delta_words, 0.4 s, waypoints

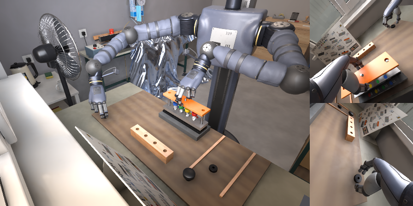R -252 555 727, 0 100 0, 24 0 -97, 37, tips 15 21 124, 24 73 125, 7 73 125, -10 41 66, -21 39 59. L 127 449 674, 0 100 -2, 74 1 67, 50, tips 14 -14 125, 24 -79 125, 6 -79 125, -10 -43 56, -22 -42 51. Base. Camera 596, -1 57 82, 100 1 0

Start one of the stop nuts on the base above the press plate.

R right 1 down 11 close 9t500505500i500495500m500495500r500500500l500500500 L right 1 down 16 close 15t501467492i499517497m500516496r500500500l500500500 B500500500
